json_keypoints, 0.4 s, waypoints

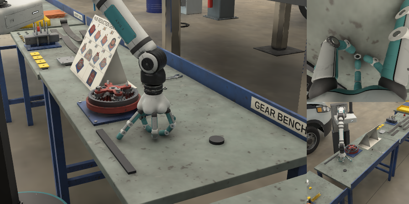R 686 -169 -1, 0 0 -100, 74 -67 0, 30, tips 0 -23 132, 113 -36 129, 14 18 132, -14 19 132, -113 -37 129. Base. Camera 903 -1338 584, -17 91 -37, 98 18 -2
{"arm": {"points": [686.0, -169.3, 119.3, 667.5, -152.6, -0.8, 704.9, -186.2, -0.7], "thumb": [0.0, -23.2, 132.3], "index": [112.7, -36.3, 129.4], "middle": [13.8, 18.4, 132.3], "ring": [-13.7, 18.9, 132.3], "little": [-112.5, -36.7, 129.3]}, "base": [0.0, 0.0, 0.000]}

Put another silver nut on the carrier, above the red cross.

{"arm": {"points": [686.0, -168.9, 119.2, 672.3, -156.5, -0.8, 700.1, -181.5, -0.7], "thumb": [0.0, -14.5, 130.9], "index": [111.7, -36.3, 130.4], "middle": [8.9, 11.7, 131.1], "ring": [-8.8, 12.1, 131.1], "little": [-110.5, -35.7, 131.3]}, "base": [0.1, -0.1, 0.000]}
